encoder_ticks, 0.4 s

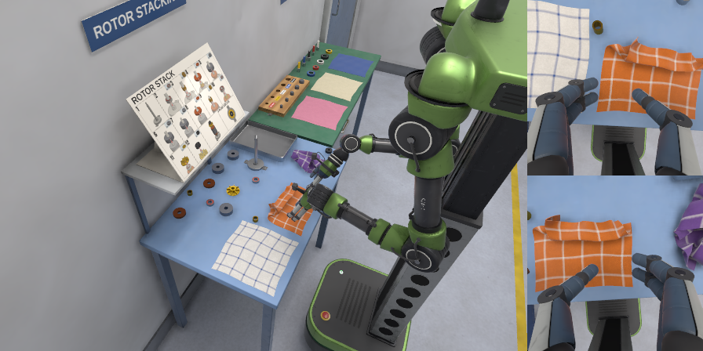R joints -19 -26 116 37 -56 87, 383 -82 100, 47 1 -88, 0 -100 -1, 47, tips 0 -33 145, 12 32 147, -12 31 146. L joints -15 -26 115 39 -59 83, 388 95 98, 47 -1 -88, -1 -100 0, 47, tips 0 33 145, 12 -32 146, -12 -32 147. Torso joints 748. Base. Camera 136 958 1153, 30 -65 -70, -90 -43 2
1836,1747,3367,2466,1408,3033,47,0,-33,145,12,32,147,-12,31,146,1880,1751,3362,2488,1376,2987,47,0,33,145,12,-32,146,-12,-32,147,748,0,0,2048

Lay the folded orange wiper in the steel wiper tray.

1838,1764,3369,2455,1364,3068,47,0,-33,145,12,32,147,-12,31,147,1884,1767,3363,2478,1334,3019,47,0,33,146,12,-32,147,-12,-32,147,748,0,0,2048
